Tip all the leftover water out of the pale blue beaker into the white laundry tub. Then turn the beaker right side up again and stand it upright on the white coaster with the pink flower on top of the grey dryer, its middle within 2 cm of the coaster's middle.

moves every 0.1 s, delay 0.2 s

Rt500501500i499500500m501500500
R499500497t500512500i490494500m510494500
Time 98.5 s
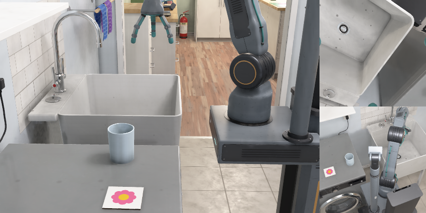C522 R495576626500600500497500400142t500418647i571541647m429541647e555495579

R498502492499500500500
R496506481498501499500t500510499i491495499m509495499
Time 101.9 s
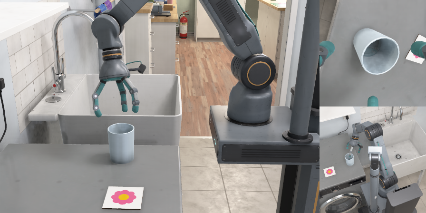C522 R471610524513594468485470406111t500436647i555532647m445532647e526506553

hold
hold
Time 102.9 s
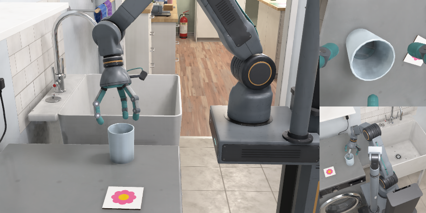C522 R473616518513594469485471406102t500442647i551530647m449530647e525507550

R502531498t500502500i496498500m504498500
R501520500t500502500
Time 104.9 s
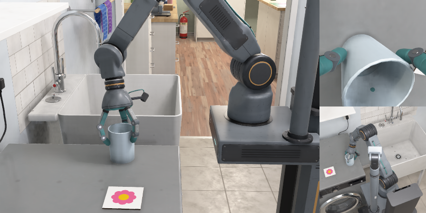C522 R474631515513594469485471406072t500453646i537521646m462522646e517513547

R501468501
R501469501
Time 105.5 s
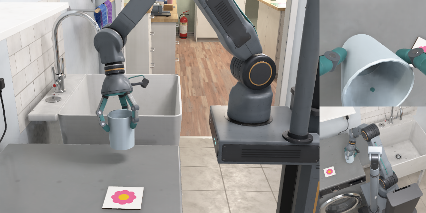C522 R474619516513594468484470406072t500453646i537521646m462522646e523508548

hold
R500499505
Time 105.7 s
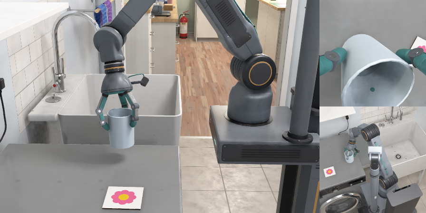C522 R474618515513594469485471406072t500453646i537521646m462522646e524508548

R501499510
R501498519500501501500
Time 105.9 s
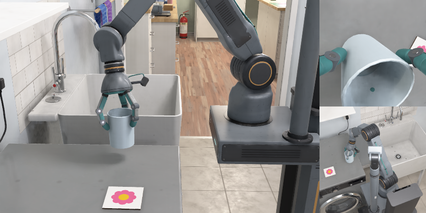C522 R474618515513594468485471406072t500453646i537521646m462522646e524508548

R501498528
R501498540501502501500
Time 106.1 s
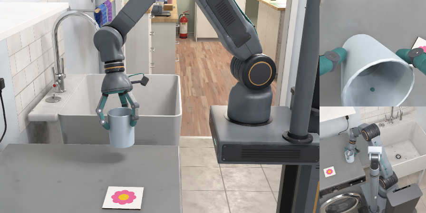C522 R474618517513594468485470406072t500453646i537521646m462522646e524508549

R502498550501502500500
R502498559501503500500
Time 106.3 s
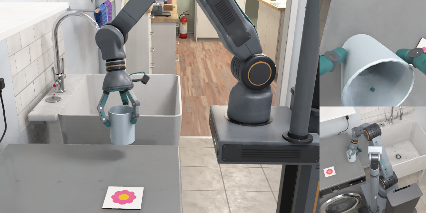C522 R474618522512594468484470406072t500453646i537521646m462522646e525507551

R502498564501504501500
R502498567501504501500
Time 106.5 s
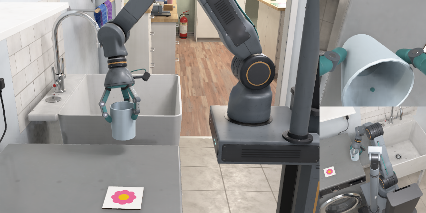C522 R474618531512594469482471406072t500453646i537521646m462522646e525506555

R503498568501504501500
R502498569501505500500
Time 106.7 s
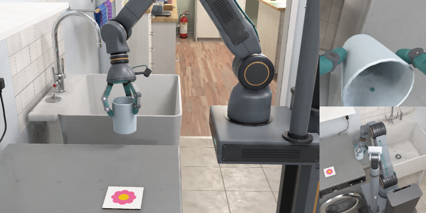C522 R474618542510594468480471406072t500453646i537521646m462522646e526506560

R502498569501505500500
R502498569501505500500
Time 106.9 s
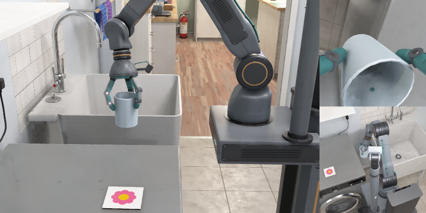C522 R475617554509594468478471407072t500453646i537521646m462522646e527505566

R503498568501505500500
R502498568502505500500
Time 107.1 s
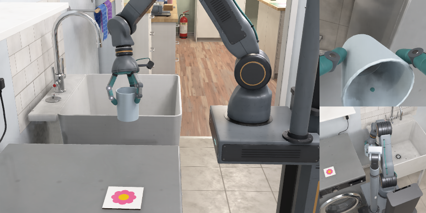C522 R475617566508594468475471408072t500453646i537521646m462522646e527505571

R502498568502505499500
R502498568504505499500
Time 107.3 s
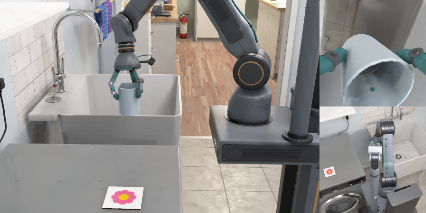C522 R475617578507595468472471408072t500453646i537521646m462522646e527506577

R502498568506505498500
R501498567510504497500
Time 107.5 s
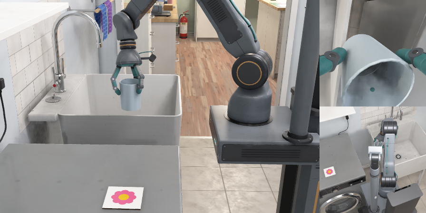C522 R476617590506595469470472409072t500453646i537521646m462522646e527508583

R500498565513504496500
R500498561516503495500
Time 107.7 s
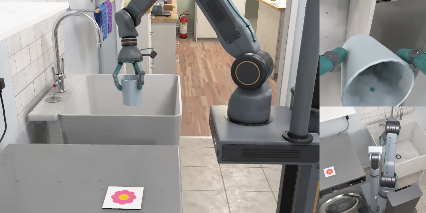C522 R476617602507596472466476409072t500453646i537521646m462522646e527509588

R500498556519503494500
R499498548522502493500
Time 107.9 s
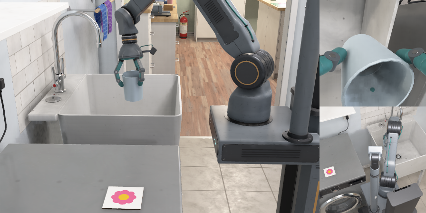C522 R476617614509597479464484408072t500453646i537521646m462522646e527511592

R498499540523501493500
R498499533523500493500
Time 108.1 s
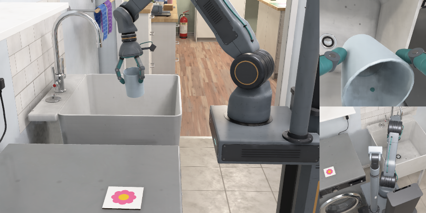C522 R477617624512599490462495408072t500453646i537521646m462522646e526513594

R498500530523500493500
R498501529523500492500
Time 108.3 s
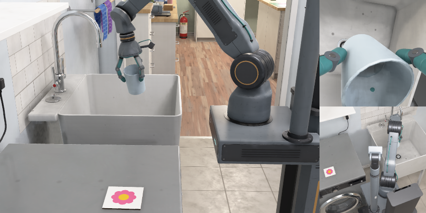C522 R476617631517599503461509408072t500453646i537521646m462522646e524514594

R498501527524500492500
R498502526524500492500
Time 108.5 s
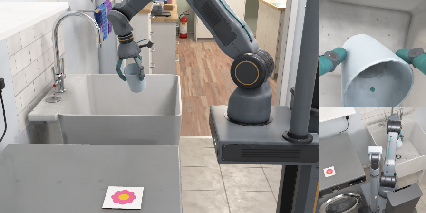C522 R477617637521597516462523410072t500453646i537521646m462522646e522515594

R498502525523500493500
R498502524523499493500t500516497i481490496m519487495
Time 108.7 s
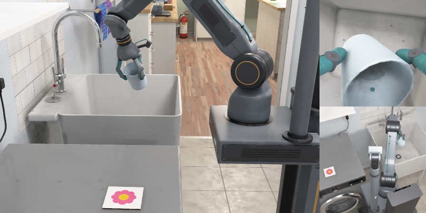C522 R477617642526592528463537414072t500453646i537521646m462522646e520517593

R498502523523499492500
R498503521523499492500
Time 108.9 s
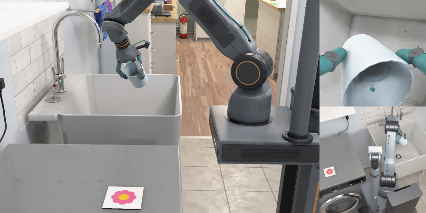C522 R477618647530587540465549420072t500453646i537521646m462522646e517519592

R498503520523500492500
R499504518523500492500
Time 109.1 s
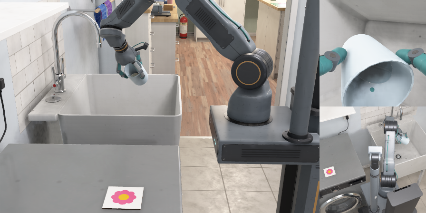C522 R477618652534579551468561427072t500453646i536521646m462521646e514522592

R499503517522500493500
R499503515521499493500
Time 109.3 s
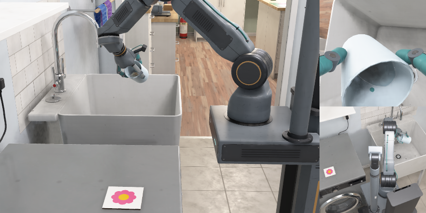C522 R476618656538570561471571436072t500453646i536521646m462521646e510525592

R499503513520499493500
R499504511520499493500
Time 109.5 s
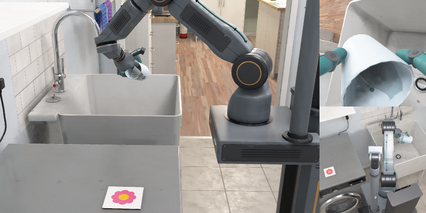C522 R476619659541560569475580446072t500453646i536522646m462521646e507529592

R500504509520500494500i482489495m520488494
R500504507519500494500
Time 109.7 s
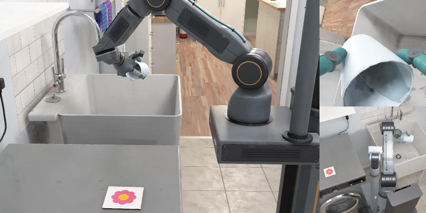C522 R476619661543549576479587455072t500453646i536522646m462521646e503533592

R500504504519500494500
R500504502519500493500
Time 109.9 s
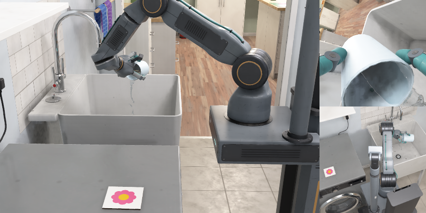C522 R476620663544538581482592466072t500453646i536521646m462521646e500538592

R501504500519500493500
R501504500517500494500
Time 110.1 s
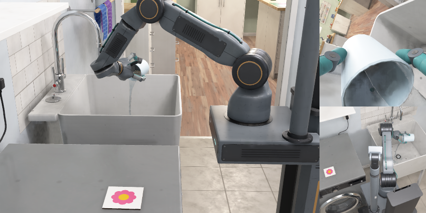C522 R476620664546528585486596476072t500453646i536521646m462521646e497543592

R501504500515500495500
R501503500512500496500
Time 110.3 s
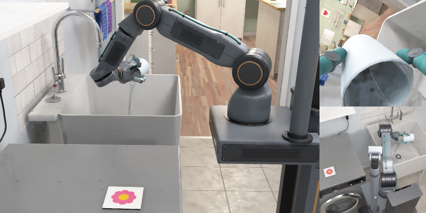C522 R476621664547516587490599487072t500453646i537521646m462521646e494548592

R501501500508500497500
R501500500
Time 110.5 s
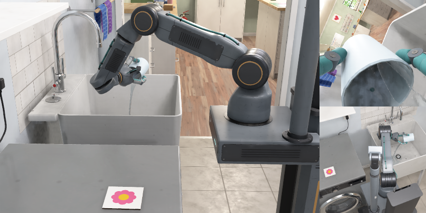C522 R476621664547507588492600496072t500453646i537521646m462521646e492553592

hold
hold
